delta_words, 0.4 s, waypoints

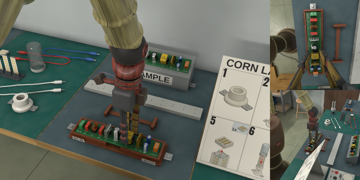R -7 607 560, 0 100 0, 35 0 94, 35. Camera 1520, 1 63 78, 100 -2 0

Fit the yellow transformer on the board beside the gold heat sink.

R up 31 away 1 tipaway 0 open 40
